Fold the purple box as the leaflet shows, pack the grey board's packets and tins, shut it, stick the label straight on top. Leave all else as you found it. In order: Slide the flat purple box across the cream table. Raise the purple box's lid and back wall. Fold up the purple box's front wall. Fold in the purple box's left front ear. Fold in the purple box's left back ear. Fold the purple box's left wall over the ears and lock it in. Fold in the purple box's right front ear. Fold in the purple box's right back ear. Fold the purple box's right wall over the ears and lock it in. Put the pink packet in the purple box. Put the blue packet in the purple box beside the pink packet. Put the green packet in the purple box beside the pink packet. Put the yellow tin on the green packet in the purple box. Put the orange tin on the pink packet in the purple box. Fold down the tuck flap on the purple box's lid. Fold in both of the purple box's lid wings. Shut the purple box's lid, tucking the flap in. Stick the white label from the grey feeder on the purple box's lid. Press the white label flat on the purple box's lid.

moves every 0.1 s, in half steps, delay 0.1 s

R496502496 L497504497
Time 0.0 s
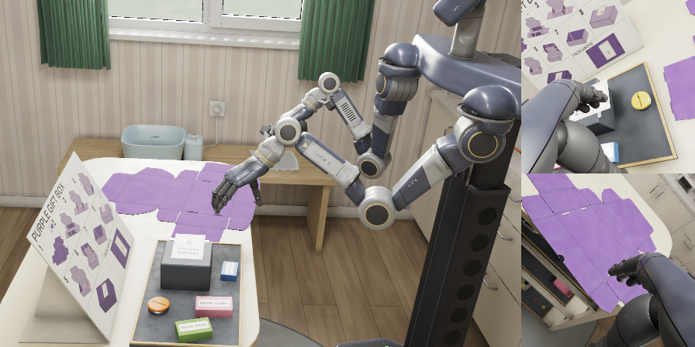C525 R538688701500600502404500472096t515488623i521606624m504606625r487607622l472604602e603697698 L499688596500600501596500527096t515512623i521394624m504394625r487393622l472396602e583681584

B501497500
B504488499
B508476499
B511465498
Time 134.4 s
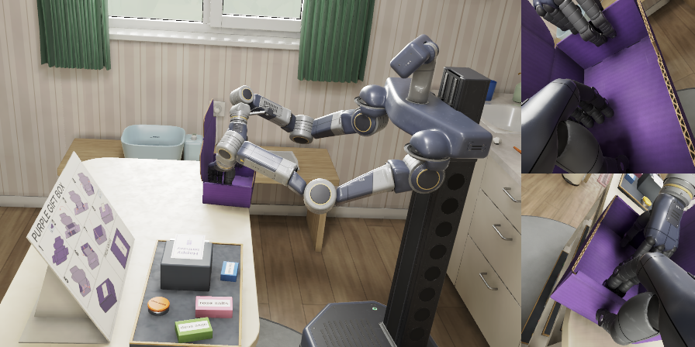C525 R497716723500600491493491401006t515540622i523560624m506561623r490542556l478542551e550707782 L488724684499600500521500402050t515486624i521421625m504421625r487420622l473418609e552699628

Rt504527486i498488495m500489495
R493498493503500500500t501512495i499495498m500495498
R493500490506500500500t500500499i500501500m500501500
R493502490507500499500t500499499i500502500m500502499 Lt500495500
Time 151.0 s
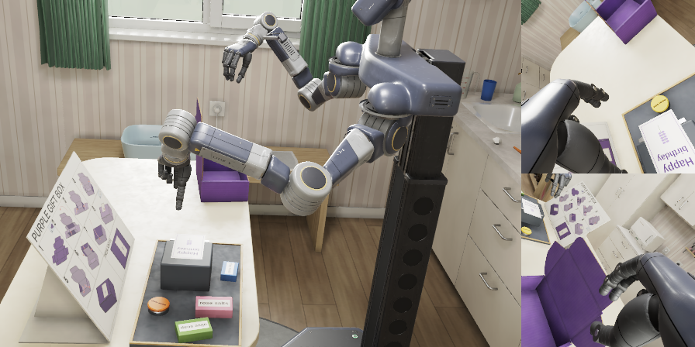C525 R489644734480594472445465424034t515522624i523571625m506572625r490540565l479539559e560664763 L463672573495600497511497401096t515512623i524394624m506394625r490460566l479461559e536646538

L575546368500504494500e569474451
L574540387503502497500e562480460
L569532408504500496500e557486472
L559524429503500497500e544484479
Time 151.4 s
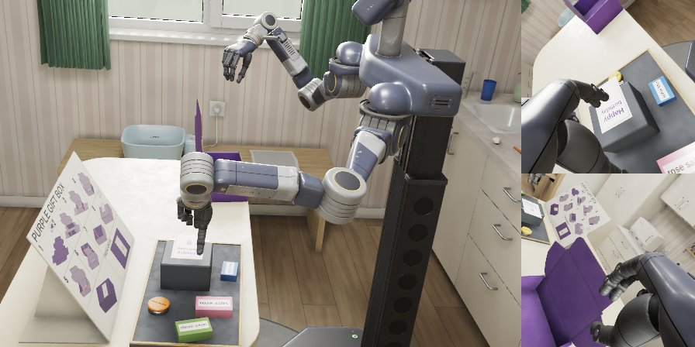C525 R489644733480594472445466424034t515522624i523571625m506572625r490540565l479539559e560664763 L479682543499600498508498400096t515512623i524394624m506394625r490460566l479461559e553643526

L542516452501500499500e530488487
L525510475501500499500e517492494
L511506492
L504502499500500500500
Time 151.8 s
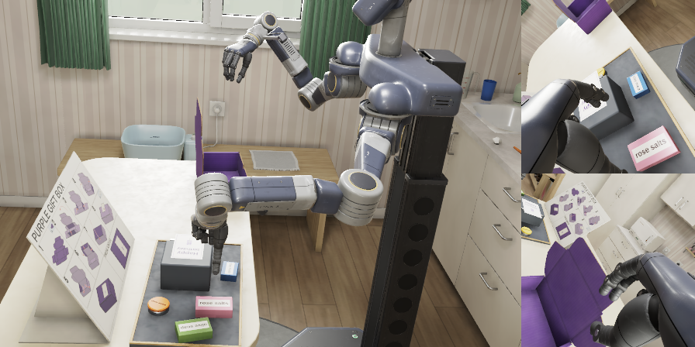C525 R489644733480594472445466424034t515522624i523571625m506572625r490540565l479539559e560664763 L489686532500600500508500400096t515512623i524394624m506394625r490460566l479461559e560642523

hold
hold
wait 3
L506500500
hold
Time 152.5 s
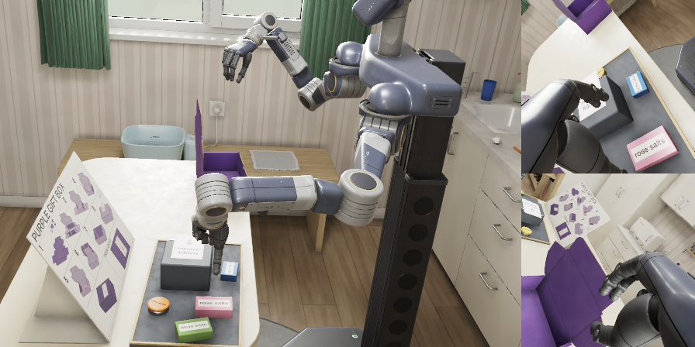C525 R489644733480594472445466424034t515522624i523571625m506572625r490540565l479539559e560664763 L489686532500600500508500400096t515512623i524394624m506394625r490460566l479461559e561642523

hold
hold
L503524500t500496501i500508501m500504500
L503544500t500488501i500515501m500512500
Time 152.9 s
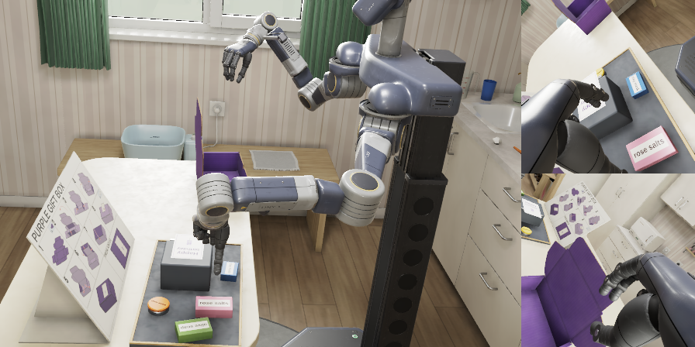C525 R489644733480594472445466424034t515522624i523571625m506572625r490540565l479539559e560664763 L490686532500600500508500400096t515512623i524394624m506394625r490460566l479461559e561642522

L501550501i500508501m500512500
L501550501t500495500i500506500m500505500
L503550500t500496500m500504500e497512503
L503546500t500492501i500505500m500504500r500500499
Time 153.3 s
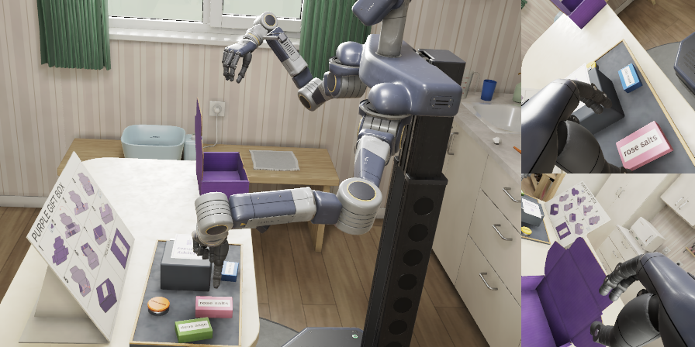C525 R489644733480594472445466424034t515522624i523571625m506572625r490540565l479539559e560664763 L490698532500600500508500400080t515501624i524407625m506405625r490460566l479461559e561647524

L503528500t500497500i500501500m500503500
hold
Li500499500
hold
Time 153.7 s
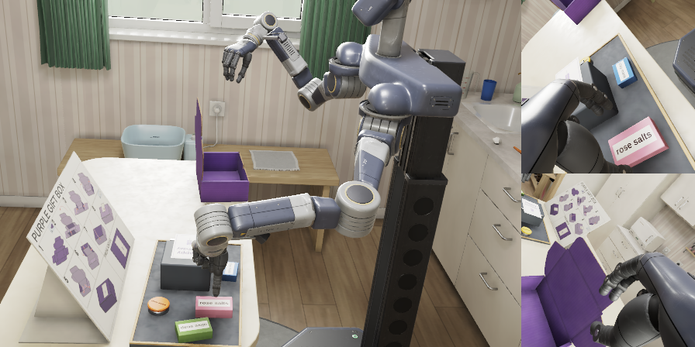C525 R489644733480594472445466424034t515522624i523571625m506572625r490540565l479539559e560664763 L490703532500600500508500400073t515497624i524410625m506409625r490460566l479461559e561650524

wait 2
L500522500t500499500i500501500m500501500
L499542501500502500500
L499548501
L499548499
